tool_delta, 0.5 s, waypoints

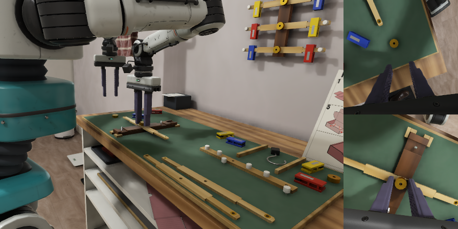R -97 233 845, 0 100 0, -77 0 64, 33. L -267 167 1053, -1 100 0, -92 0 -38, 38. Base. Camera 279, 1 23 97, 100 -4 0

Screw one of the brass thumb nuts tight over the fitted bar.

R500500500500500382500 L500500500 B500500500
